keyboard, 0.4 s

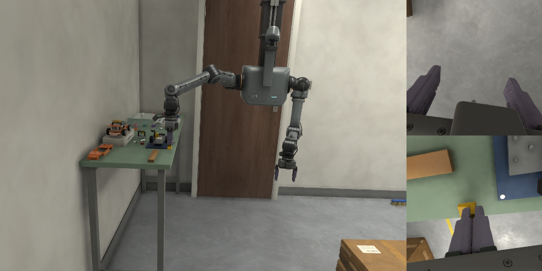R -168 423 1468, 0 99 -11, -4 11 99, 5. L 530 642 1543, 0 100 0, -100 0 6, 94. Base. Camera 1325, 1 25 97, 100 -5 0

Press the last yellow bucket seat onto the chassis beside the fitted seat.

R> a9 r38 w17 i2 q23 j2 x5
